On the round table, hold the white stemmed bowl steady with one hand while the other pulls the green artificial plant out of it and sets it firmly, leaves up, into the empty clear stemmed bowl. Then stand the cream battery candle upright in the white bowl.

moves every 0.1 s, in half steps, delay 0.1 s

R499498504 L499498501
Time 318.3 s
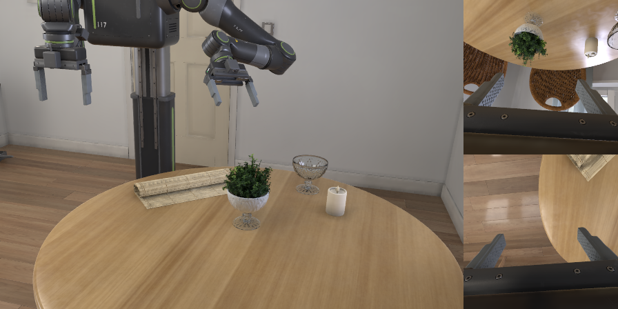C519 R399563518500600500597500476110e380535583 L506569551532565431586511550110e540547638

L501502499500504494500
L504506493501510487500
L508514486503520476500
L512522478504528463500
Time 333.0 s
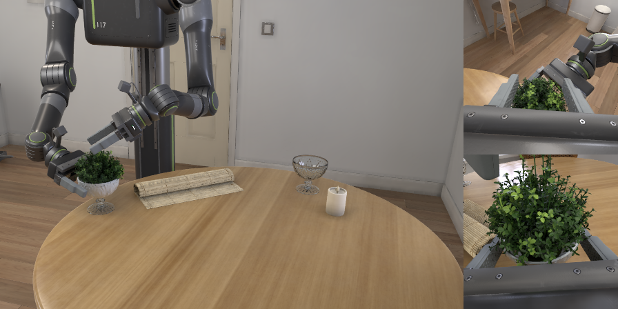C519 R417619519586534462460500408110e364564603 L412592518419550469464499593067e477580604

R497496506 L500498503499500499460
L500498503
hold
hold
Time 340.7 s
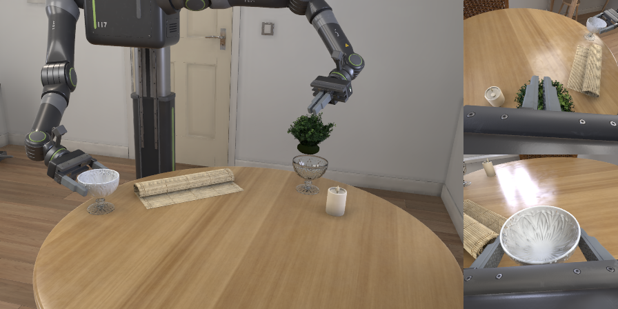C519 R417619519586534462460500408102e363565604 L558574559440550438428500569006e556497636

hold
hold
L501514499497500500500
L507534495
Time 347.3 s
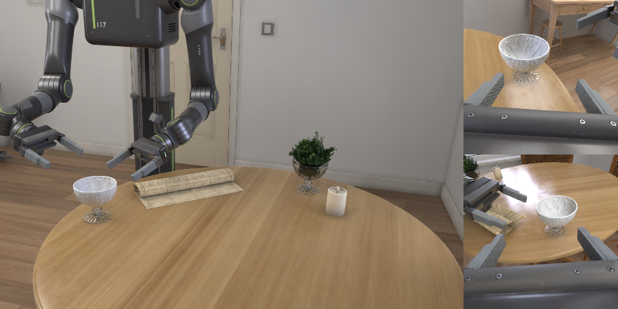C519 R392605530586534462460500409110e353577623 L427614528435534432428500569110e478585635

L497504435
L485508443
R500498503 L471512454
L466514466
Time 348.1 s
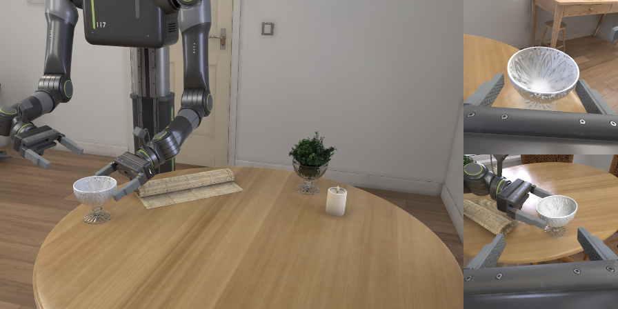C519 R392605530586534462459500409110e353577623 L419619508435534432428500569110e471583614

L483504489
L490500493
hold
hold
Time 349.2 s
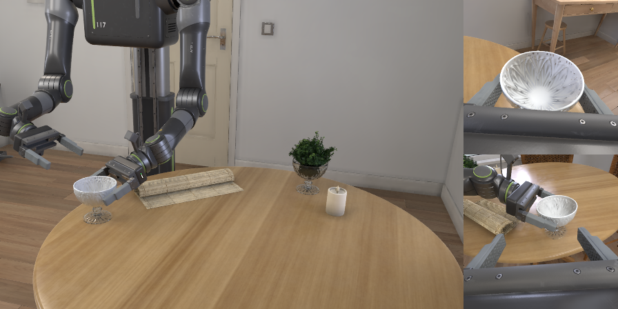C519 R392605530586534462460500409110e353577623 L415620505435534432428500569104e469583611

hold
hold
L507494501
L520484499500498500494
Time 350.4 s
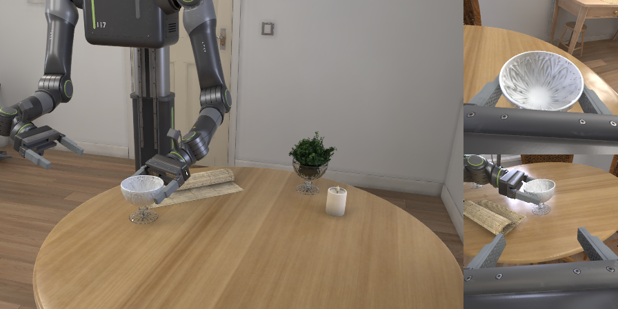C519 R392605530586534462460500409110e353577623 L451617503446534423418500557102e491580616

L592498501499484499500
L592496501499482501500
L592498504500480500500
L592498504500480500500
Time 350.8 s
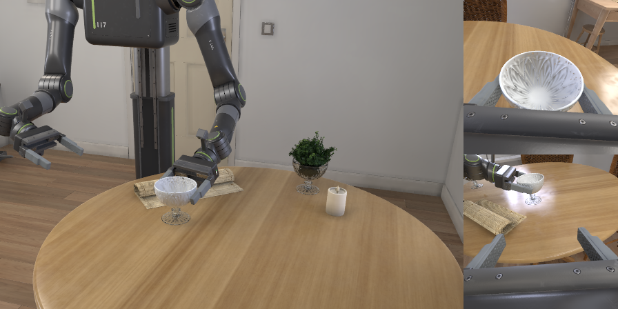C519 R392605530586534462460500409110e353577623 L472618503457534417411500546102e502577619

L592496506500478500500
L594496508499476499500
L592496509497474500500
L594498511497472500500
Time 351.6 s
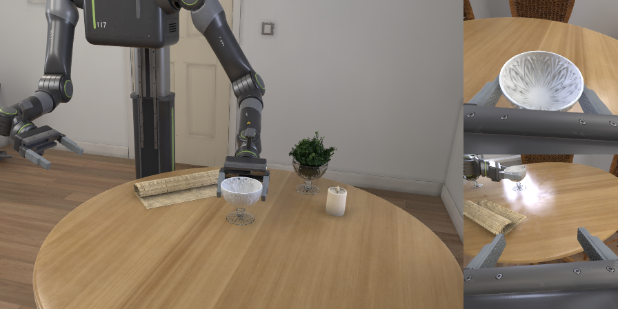C519 R392605530586534462460500409110e353577623 L513618506495533406400500505102e515571625

L524496495499466499500
L491498489500470500500
L478502488501478501500
L484508496501490501500
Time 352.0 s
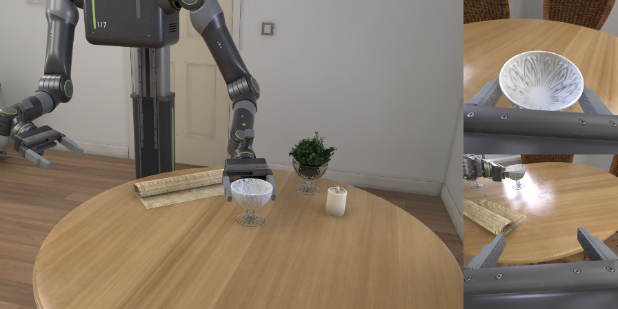C519 R392605530586534462459500409110e353577623 L514618503517534407402500482102e509575623

L494508500500496500500
L500504503
hold
hold
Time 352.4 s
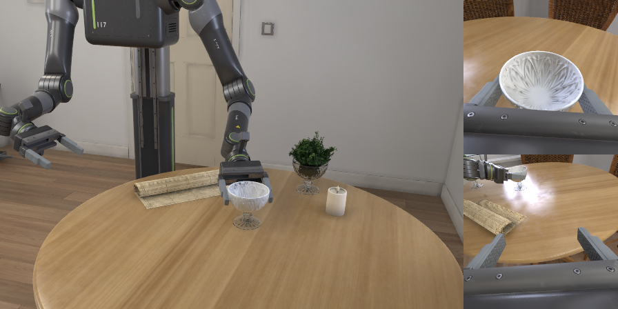C519 R392605530586534462460500409110e353577623 L514620503519534408402500480102e507575623

hold
L499500504500500500510
hold
hold
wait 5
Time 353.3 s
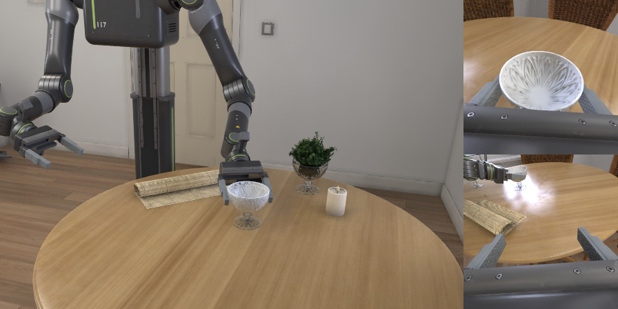C519 R392605530586534462460500409110e353577623 L514620503519534408402500480109e507575623

L499498501
hold
L496492513
L494486533
L491478554
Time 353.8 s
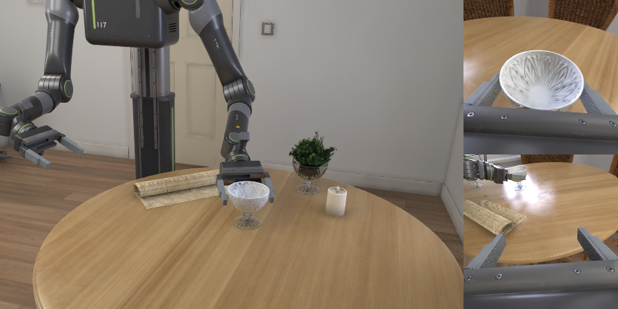C519 R392605530586534462460500409110e353577623 L514619505519534408402500480110e508575626

L486472571
L493472581500494503462
L510474583502482507500
L528478575505470510500
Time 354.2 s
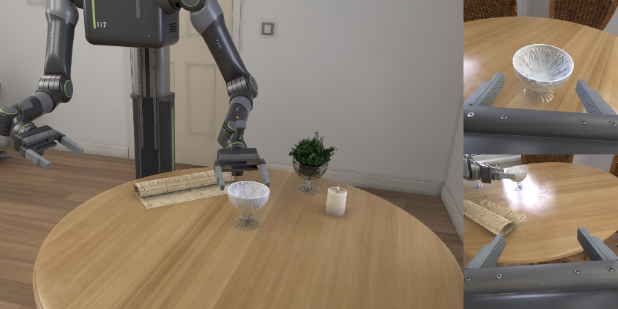C519 R392605530586534462460500409110e353577623 L512614521522535409403498476110e511573643

L545486561506462514500
L558492540508456515500
L564494516508454512500
L571498494506454511500
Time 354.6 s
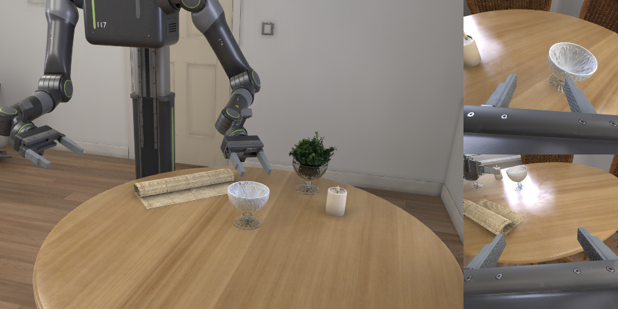C519 R392605530586534462460500409110e353577623 L523611533543543421415491448072e514571645

L577504479507454510500
L581506471510452507500
L584504471512452508500
L581502477512454508500
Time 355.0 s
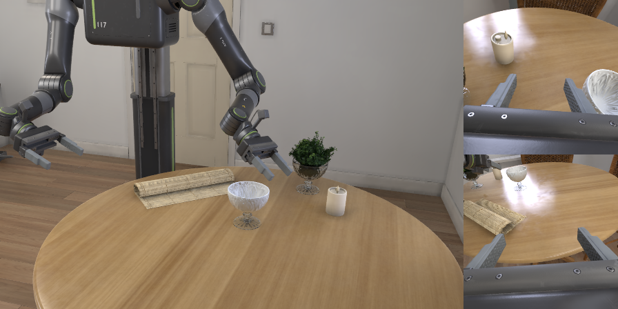C519 R392605530586534462459500409110e353577623 L541613527565551444439490421072e518570627

L576498486513456509500
L566496496515458511500
L558492505515460511500
L544492508512466511500
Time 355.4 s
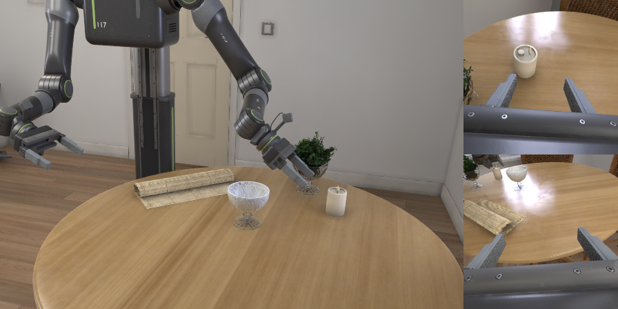C519 R392605530586534462459500409110e353577623 L557613525574561473469496405072e520564610

L527494509509476511500
L514496508506486505500
L503496506
L497496503500500500500
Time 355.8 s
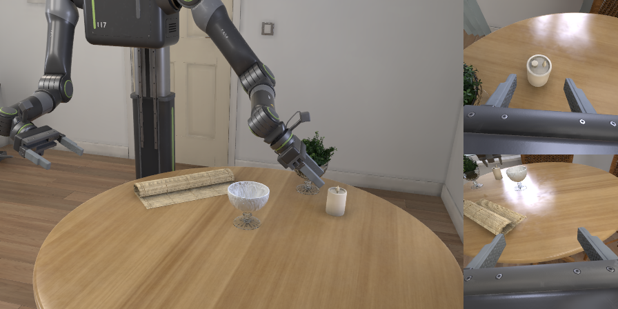C519 R392605530586534462460500409110e353577623 L563613526574567489485500401072e521561604

hold
hold
hold
L513508501
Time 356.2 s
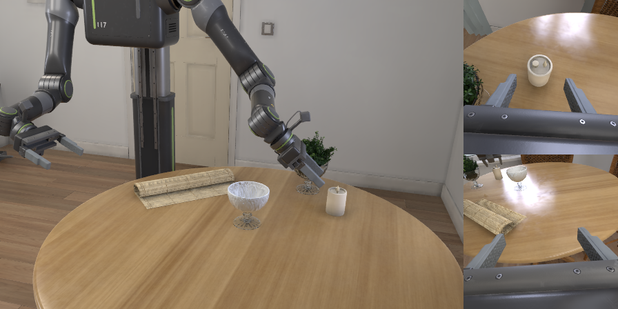C519 R392605530586534462460500409110e353577623 L563612526574567489485500401072e521561604

L527518500
L535524500
L537528499
L535528497
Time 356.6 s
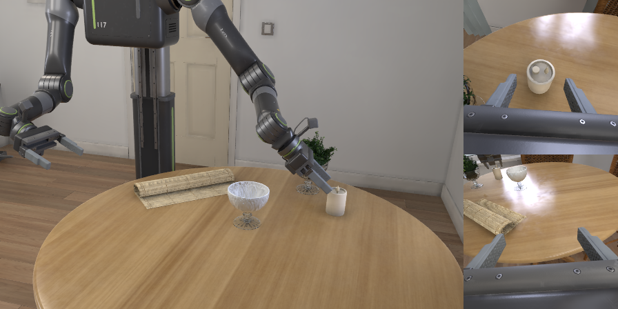C519 R392605530586534462460500409110e353577623 L571618525574567489485500401072e520560601

L528526499
L523520499
L516514501
L507508501
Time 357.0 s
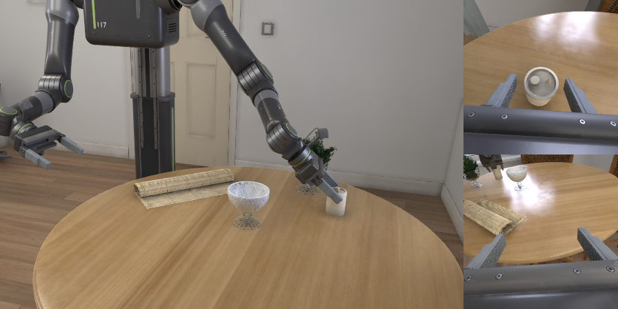C519 R392605530586534462460500409110e353577623 L576624525574567489485500401072e519560597

hold
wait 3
L500496503
hold
L499494504
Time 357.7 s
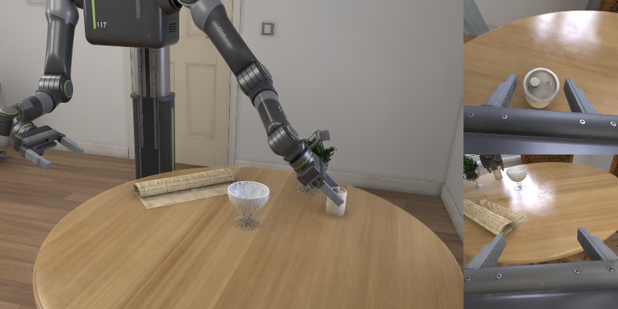C519 R392605530586534462460500409110e353577623 L577624524574567489485500401072e518559597

hold
hold
hold
L499496501500500500495
hold
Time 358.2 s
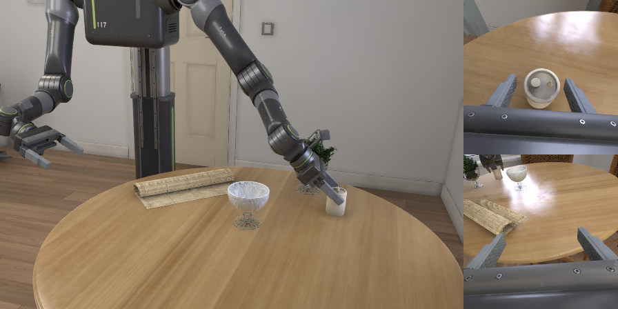C519 R392605530586534462460500409110e353577623 L577624525573567489485500401072e519559597

hold
hold
L499496504500500500495
hold
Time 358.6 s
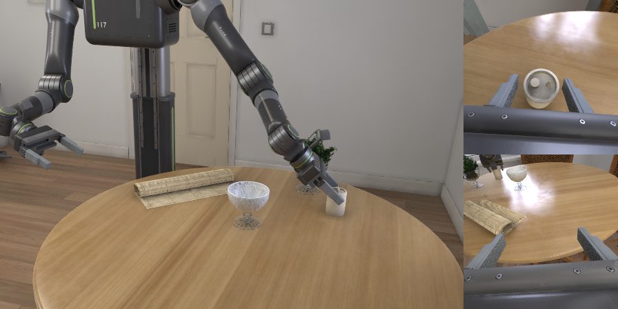C519 R392605530586534462460500409110e353577623 L577624525573567489485500401062e519559597

L499498501500500500495
L499498501
L497496503500500500495
hold
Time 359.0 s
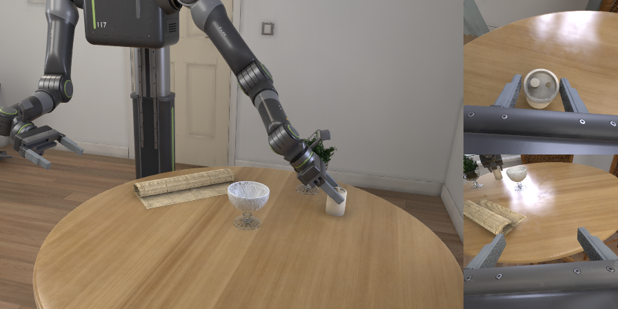C519 R392605530586534462460500409110e353577623 L577624525573567489485500401052e519559597

L499496504499500499495
hold
L499498501500500500495
L499498501
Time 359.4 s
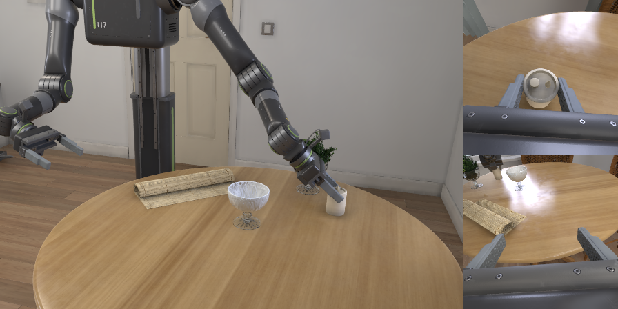C519 R392605530586534462460500409110e353577623 L577624525574567489485500401049e519559597

L499486501500500500495
L496466502
L481446496499506499500
L454436488499516499500
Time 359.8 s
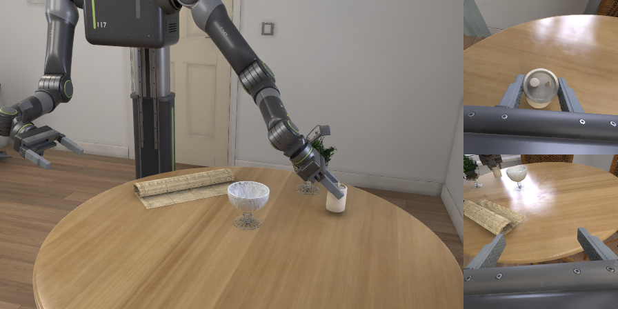C519 R392605530586534462460500409110e353577623 L575618524574567487483500402049e522559600

L431436483500524500500
L417442478500528500500
L408448475500532500500
L407448474500534500500
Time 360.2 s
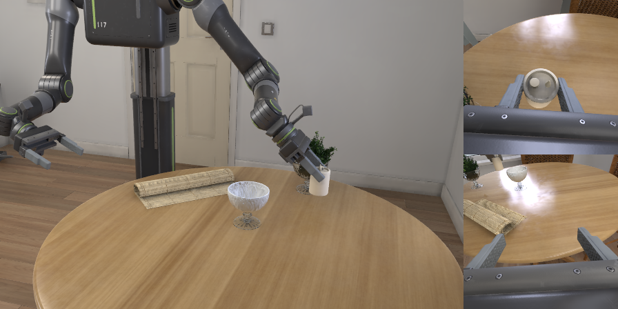C519 R392605530586534462460500409110e353577623 L558605519569567472463500407049e524560607

L407448474500536500500
L407452474500536500500
L406460473500536500500
L403470470500536500500
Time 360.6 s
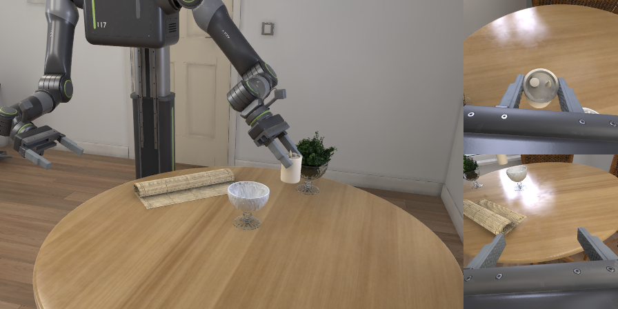C519 R392605530586534462460500409110e353577623 L537595513559567455439500421049e522562609

L407484468499534501500
L414498469499530501500
L428506474500526500500
L447510484500518500500
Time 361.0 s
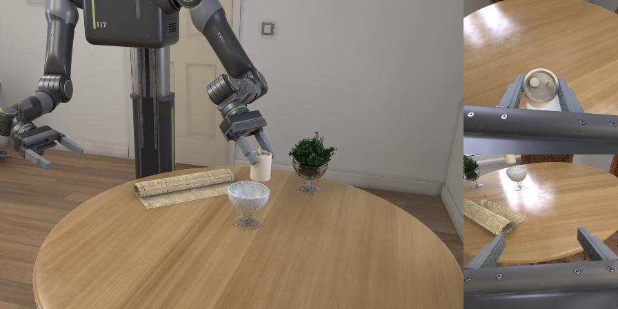C519 R392605530586534462460500409110e353577623 L518594506547567442422500437049e514568607

L471508493500510500500
L489502500
hold
hold
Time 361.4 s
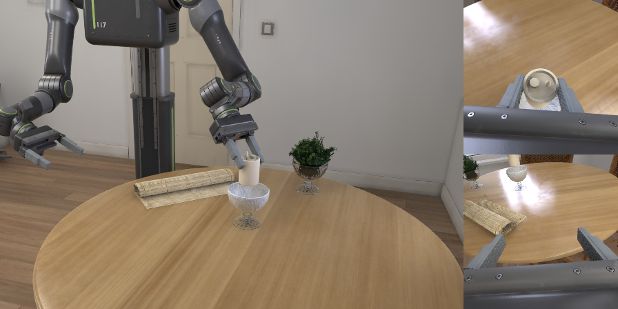C519 R392605530586534462460500409110e353577623 L515596504544567440419500441049e511569607

hold
hold
hold
L499498501
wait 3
L499514501
L499534501499500499500
L499548501
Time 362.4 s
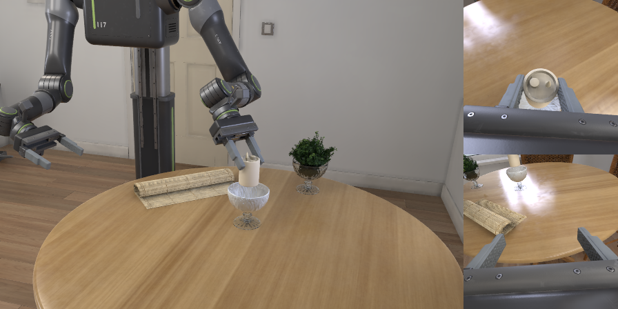C519 R392605530586534462460500409110e353577623 L515598504544567440419500441049e509571608

L497550503
L499540504
L499530504
L499522504
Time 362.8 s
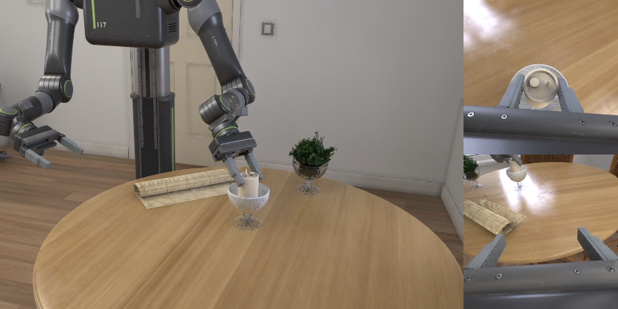C519 R392605530586534462460500409110e353577623 L515609504544566440419500441049e506573609

L497518503
L497510503
L497502503501500501500
hold
